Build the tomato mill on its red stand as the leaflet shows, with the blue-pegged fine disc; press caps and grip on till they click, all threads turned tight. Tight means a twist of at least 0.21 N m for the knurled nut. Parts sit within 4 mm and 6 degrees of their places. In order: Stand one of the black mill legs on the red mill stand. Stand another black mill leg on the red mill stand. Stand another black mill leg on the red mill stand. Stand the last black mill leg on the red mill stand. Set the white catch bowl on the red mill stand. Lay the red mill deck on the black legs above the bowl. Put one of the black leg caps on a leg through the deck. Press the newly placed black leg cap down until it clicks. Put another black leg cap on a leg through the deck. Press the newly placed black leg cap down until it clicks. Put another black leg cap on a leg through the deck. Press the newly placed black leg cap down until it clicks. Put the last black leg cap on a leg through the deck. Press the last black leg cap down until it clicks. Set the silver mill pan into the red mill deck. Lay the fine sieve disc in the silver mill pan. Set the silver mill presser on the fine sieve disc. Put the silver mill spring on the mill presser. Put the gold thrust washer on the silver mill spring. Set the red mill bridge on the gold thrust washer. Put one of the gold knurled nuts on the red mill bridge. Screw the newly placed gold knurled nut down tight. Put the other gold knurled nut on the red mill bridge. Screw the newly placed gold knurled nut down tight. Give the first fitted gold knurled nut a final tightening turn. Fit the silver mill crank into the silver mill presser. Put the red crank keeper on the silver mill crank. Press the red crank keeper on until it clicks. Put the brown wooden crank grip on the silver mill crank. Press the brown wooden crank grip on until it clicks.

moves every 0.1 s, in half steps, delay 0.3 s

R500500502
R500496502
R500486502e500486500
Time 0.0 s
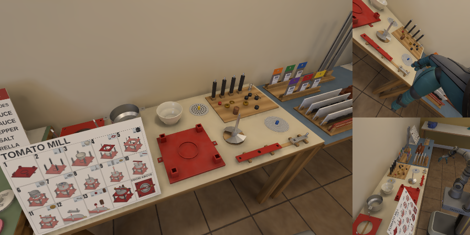C543 R630596315500600500477500597081t513490603i518589604m503590605e581543238

R500470502e500470500
R500452502e500454500
R500438502e500446500
R498434502e500444500
R498436502e500444500
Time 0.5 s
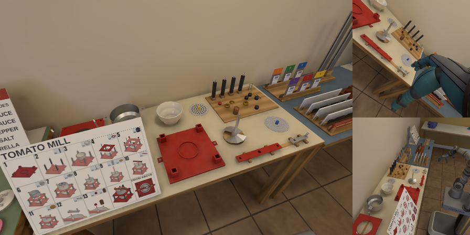C543 R630593315500600500477500597081t513490603i518589604m503590605e581540238

R500442502e500444500
R500444502e500444500
R500444502e500444500
R500442502e500444500
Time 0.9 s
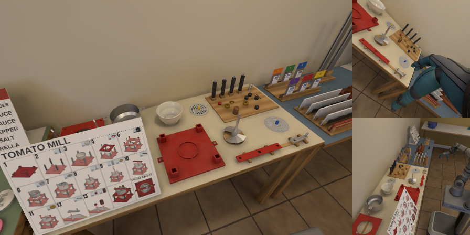C543 R630583315500600500477500597081t513490603i518589604m503590605e581531238

R500444502e500444500
R500444502e500444500
R500446502e500444500
R500448502e500444500
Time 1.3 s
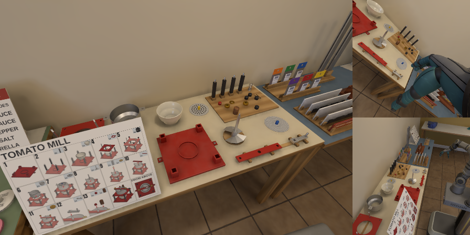C543 R630574315500600500477500597081t513490603i518589604m503590605e581522238

R500456502e500444500
R500468502e500454500
hold
hold
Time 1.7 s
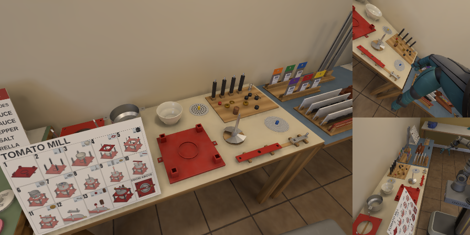C543 R630565315500600500477500597081t513490603i518589604m503590605e581514238

hold
hold
hold
Ri499500500m500494500
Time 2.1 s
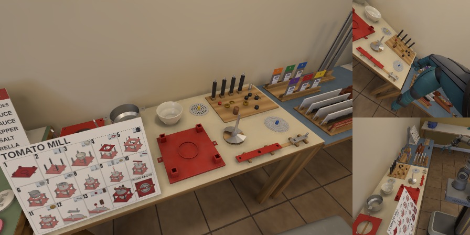C543 R630562315500600500477500597081t513490603i518589604m503590605e581510238

Ri497500500m500472495
Ri496500500m501453477
Ri496500500m502456463
Rm503475466
hold
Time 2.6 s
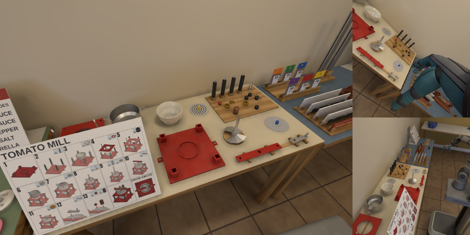C543 R630562315500600500477500597073t513490603i515589604m502561599e581510238

Rm500498493
Rm500500495
hold
B506496501
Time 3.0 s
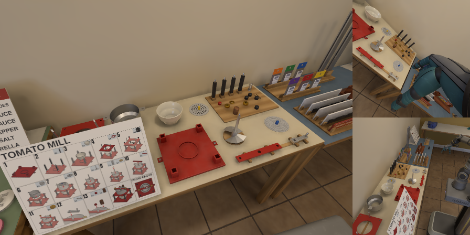C543 R630562315500600500477500597060t513489603i513588604m505537566e581510238

B515490503
B527483505
B537477507
B546471509
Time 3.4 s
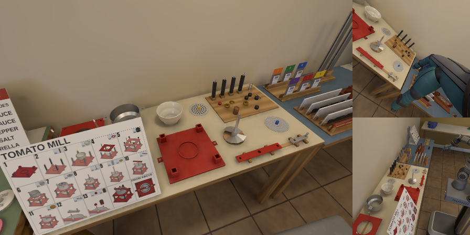C543 R630562317500600501476500597060t513489603i513588604m505537562e582510241

B552467511
B555464511
B557464511
R500500500 B556465511
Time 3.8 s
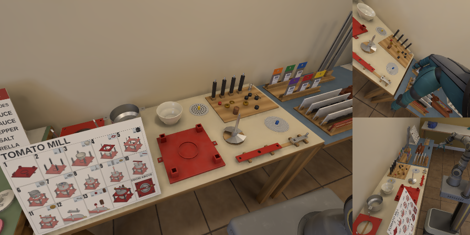C543 R635562339500600500474500597060t513489603i513588604m505537562e588510261

B552467511
B546470509
B538476507
B528482505
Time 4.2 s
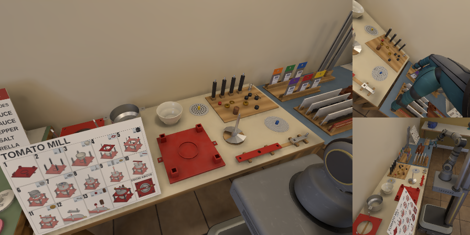C543 R640562366500600500471500596060t513489603i513588604m505537562e596510286

B516490504
hold
hold
hold
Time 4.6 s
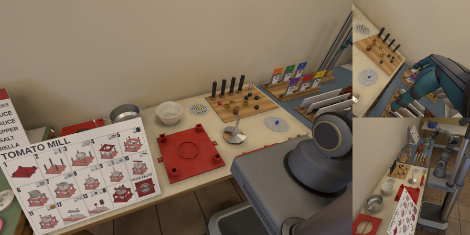C543 R643563381500600500469500595060t513489603i513588604m505537562e600510300

hold
hold
hold
hold
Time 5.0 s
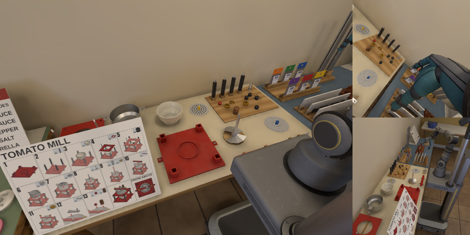C543 R643562381500600500469500595060t513489603i513588604m505537562e600510300

E505501
E525506
E553512
E575517
E576517
E556512
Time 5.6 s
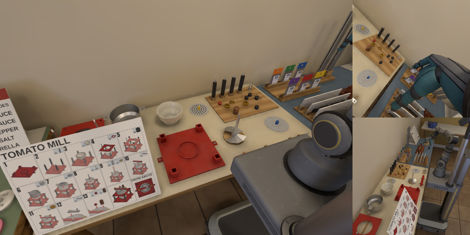C543 R643562381500600500469500595060t513489603i513588604m505537562e600510300

hold
hold
hold
hold
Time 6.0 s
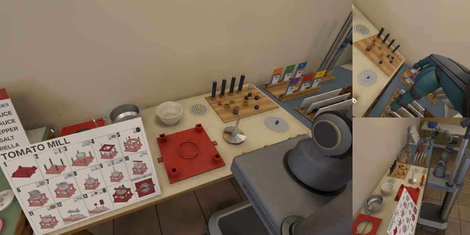C543 R643562381500600500469500595060t513489603i513588604m505537562e600510300

hold
hold
R482510515t500502501i500498501
R462522529t500507501i500492501
R432538550t500512501i500488501
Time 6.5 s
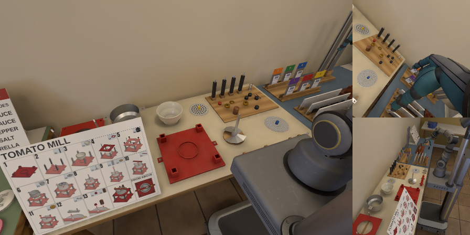C543 R643562381500600500469500595060t513489603i513588604m505537562e600510300

R410550564t500512501i500488500
R396558574i500489500
R389562580t500506499i500489500
R387564581t500503498i500495500
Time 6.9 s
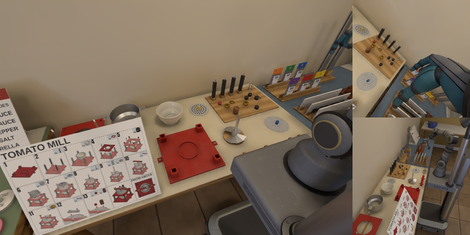C543 R635567387500600500469500595045t513499605i513576606m505537562e600510301

R384564582t500507499i500496500
R384566582t500502500
R384566582t500507500i500489499m500500499
R385566580502498501500t500501500i500499500m500499500
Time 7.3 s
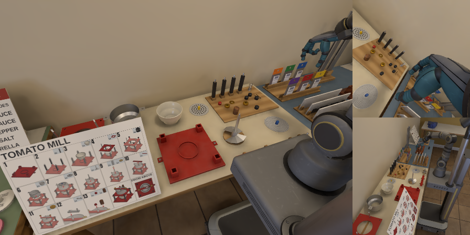C543 R618577400500600500469500595033t513507604i513567606m505537562e598509307

R385564580t500504500i500501500
R387564581t500503500m500500501
R386564583
R386566583
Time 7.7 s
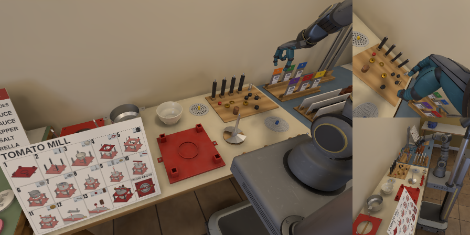C543 R600587413500600500469500595026t513511605i513563605m505536562e594510319

R384566582
R384564582
R384564582
R384564582
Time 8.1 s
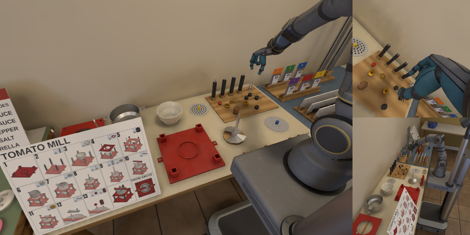C543 R582597426500600500468500595025t513513605i513565605m505537563e587514333

R386564583
R392560579
R401556571502498501500
R421544557
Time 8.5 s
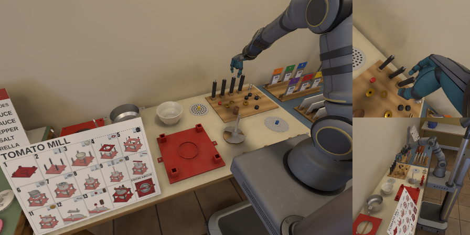C543 R565607439500600500469501595025t513514605i513565605m505537563e577523347

R441534543
R464518525
R483508513
hold
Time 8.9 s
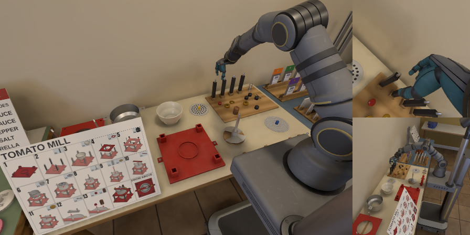C543 R551615449500600500468500595025t513514605i513565605m505537563e569534355

R499500502500500500500
hold
R502500501
hold
R502514501t500505500i500495500
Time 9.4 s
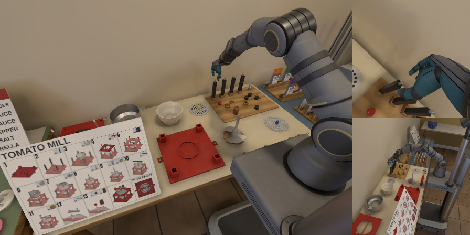C543 R549617451500600500468500595025t513514605i513565605m505537563e568536357

R501540503500502500500
R502562505t500505500i500495500
R502570505t500505500i500494500
R501560503t500504500i500495500
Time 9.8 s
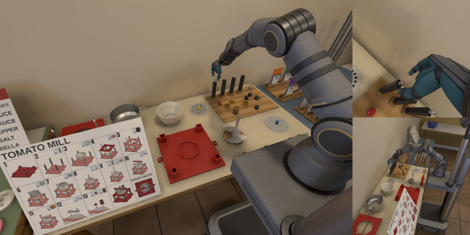C543 R549619451500600500468500595020t513517605i513561606m505537563e568537357

R500542500t500504500i500494500
R500524500t499505500i500494500
Rt499505500i500494500
Rt500505500i501494500
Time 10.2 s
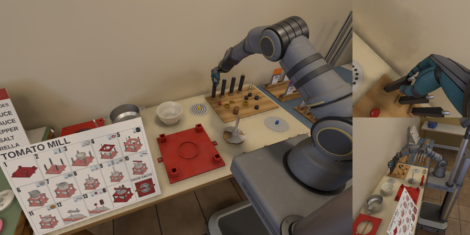C543 R549628452500600500469500595012t513521605i513555606m505537563e568542361

Rt500505500i501494500
Rt501504499i501495499m500500499
Rt501508497i501492496m500500497
Rt501511496i501489495
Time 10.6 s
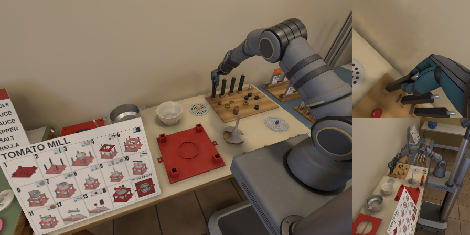C543 R549630452500600500469500595006t513525605i513551606m505537563e568542361

Rm500500497
Rt501512497i502489497m500500497
hold
Rm500500497
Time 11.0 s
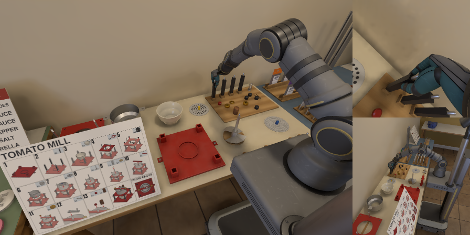C543 R549630451500600500469500595005t513526604i513549605m505537560e568542361

hold
R502492501
R502476501m500500498
R501450498
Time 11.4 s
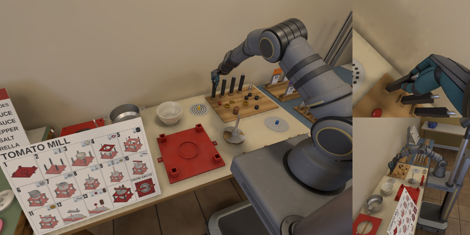C543 R549630452500600500469500595005t513526605i514549606m506537557e568542361

R498422495500498500500e491466471
R489408483500492500500m500500498e494456464
R473410467500482500500
R455428446500470500500
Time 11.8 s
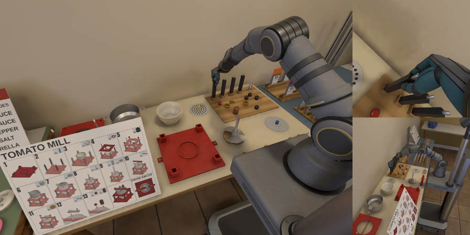C543 R548624451500600500469500595005t513526605i514550606m506537555e568540359

R438448429500460500500
R427464417498452499500
R423472412498448499500
R422476409498448499500
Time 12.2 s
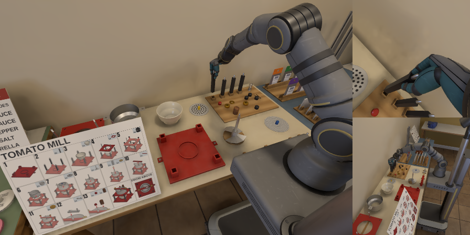C543 R543612445500600501456500590005t513526605i514550606m506537553e569531352

R420478406499448502500
R420478406499448502500
R420478406499448502500
R420478408498446499500
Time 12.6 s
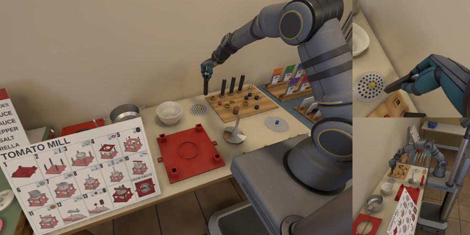C543 R530608431501600500433500575005t513526605i514550606m506537553e571525347

R420478408498446499500
R420478408498446499500
R422480409499448502500e488492481
R422484409499448502500e484496484
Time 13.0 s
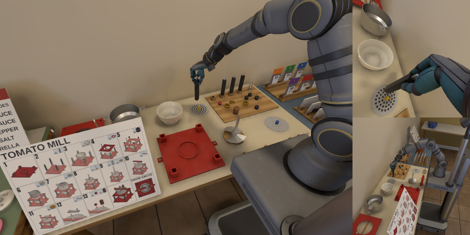C543 R516605417500600500415500552005t513526605i514550606m506537553e572522343

R420490406499448502500
R420502406500448500500
R422516409500448500500
R420532408500448500500
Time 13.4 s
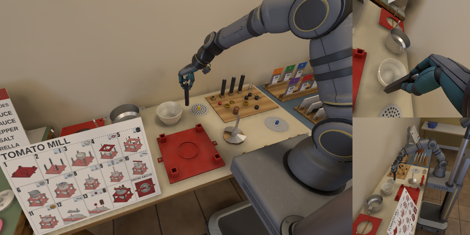C543 R503602402500600500403500526005t513526605i514550606m506537553e570521340

R420550408498448499500
R423560412497450501500
R429562418499452502500
R440554430499460502500
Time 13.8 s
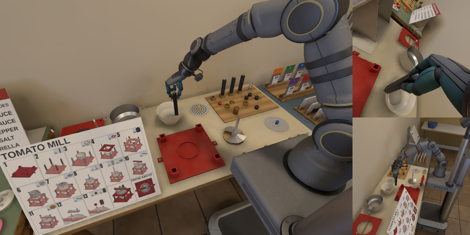C543 R490606388501600500400501498005t513526605i514550606m506537553e565524341

R454544444499468502500
R469530462500478500500
hold
hold
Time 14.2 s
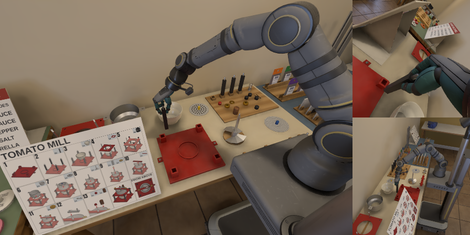C543 R479615376500600500403500475005t513526605i514550606m506537553e559531344

hold
hold
hold
hold
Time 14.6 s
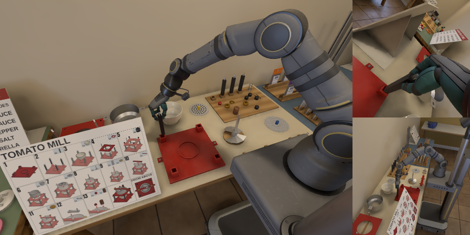C543 R477618374500600500405500469005t513526605i514550606m506537553e557532345

Rt502511497i501488496m500501499
R504496501
hold
hold
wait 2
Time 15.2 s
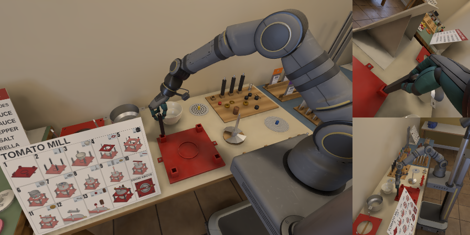C543 R477617374500600500405500469005t513526605i513549606m506538553e557532345

R499504504497498503500
R496508505494496504500
R496512505
R497512501
R500512500
R502514501
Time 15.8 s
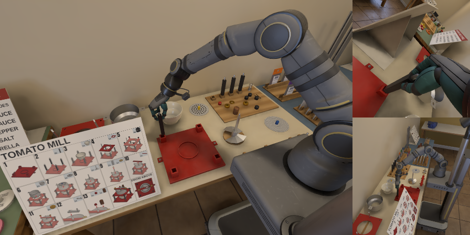C543 R477618374499600499405499468005t513526605i513549606m506538553e557534346

R502516501
R502520501
R502524501
R502526501
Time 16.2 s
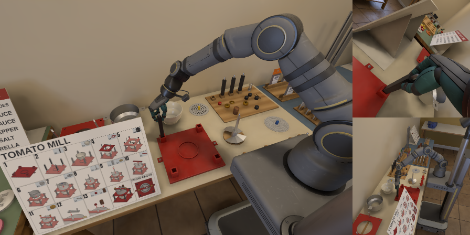C543 R477620374499600498405498468005t513526605i513549606m506538553e557535347

R502528501
R502528501
R502526501
R502520501
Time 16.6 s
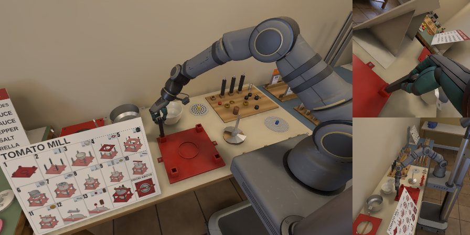C543 R477624374498600498405498468005t513526605i513549606m506538553e556537349

R502512501
R502506501
hold
hold
